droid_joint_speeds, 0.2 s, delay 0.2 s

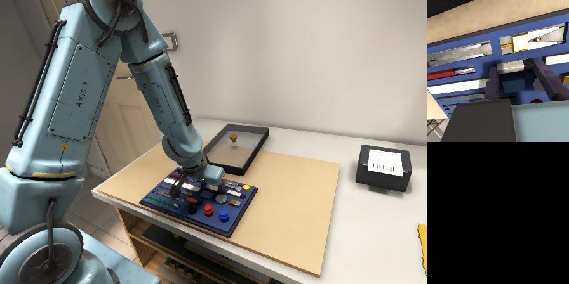R joints 4 32 -2 137 -19 -10 17, 468 -34 42, 32 1 -95, 2 -100 0, 55. Torso joints 501. Base. Camera 16 -402 499, 72 50 -48, 51 -85 -12

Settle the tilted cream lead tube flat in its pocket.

[0.37, -0.15, 0.46, -0.22, -0.30, 0.83, -0.14, 0.38, 0.000, 0.000, 0.000, 0.00]
